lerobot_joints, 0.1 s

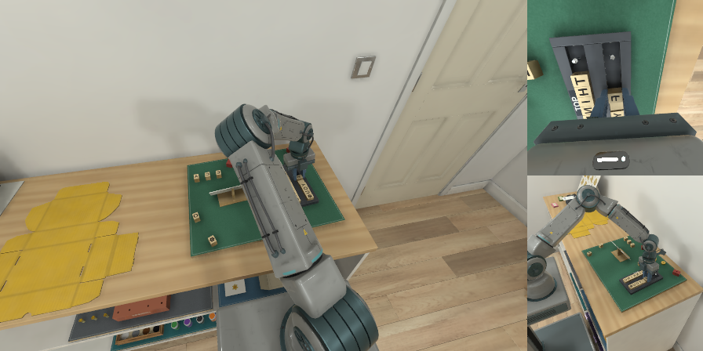R joints -22 57 -52 94 48 53 -52, 599 -137 44, -1 -9 -100, 10 -99 9, 25. Torso joints 507. Base. Camera 2 134 719, 67 -14 -72, -20 -98 0
{"j1.pos": -21.5, "j2.pos": 57.4, "j3.pos": -51.9, "j4.pos": 93.9, "j5.pos": 47.8, "j6.pos": 52.7, "j7.pos": -51.7, "grip.pos": 23, "t1.pos": 507.0, "forward.pos": 0.0, "left.pos": 0.0, "turn_left.pos": 0.0}

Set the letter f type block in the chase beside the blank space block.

{"j1.pos": -19.2, "j2.pos": 57.3, "j3.pos": -50.4, "j4.pos": 93.0, "j5.pos": 48.4, "j6.pos": 54.4, "j7.pos": -53.0, "grip.pos": 15, "t1.pos": 506.9, "forward.pos": 0.0, "left.pos": 0.0, "turn_left.pos": 0.0}
